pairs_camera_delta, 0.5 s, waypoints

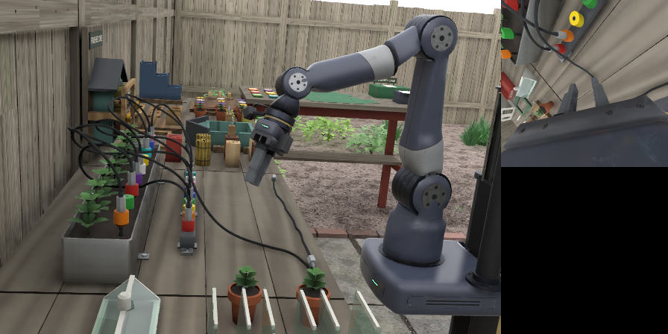R 6 25 1195, -40 91 -8, 31 21 93, 29. Base. Camera 472, 7 -96 -26

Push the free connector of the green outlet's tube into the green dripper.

position x=+50 y=+19 z=-57 rotation rx=-15.9 ry=+24.3 rz=-13.9 | base forward=+0 left=+0 turn_left=+0.0
